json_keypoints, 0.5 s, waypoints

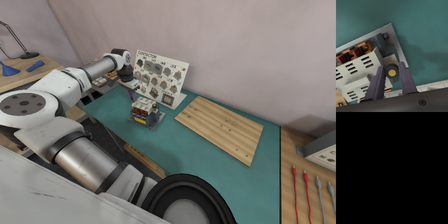R 648 386 135, 0 0 -100, 27 96 0, 25. Base. Head 20 47. Camera 245 27 552, 64 23 -73, 34 -94 0
{"arm": {"points": [648.1, 386.6, 255.4, 641.6, 364.6, 135.4, 653.9, 407.9, 135.3]}, "base": [0.0, 0.0, 0.000], "head": [0.345, 0.820]}

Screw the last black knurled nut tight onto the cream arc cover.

{"arm": {"points": [648.0, 386.0, 255.6, 637.0, 373.5, 135.6, 658.2, 398.2, 135.5]}, "base": [0.1, -0.4, 0.000]}
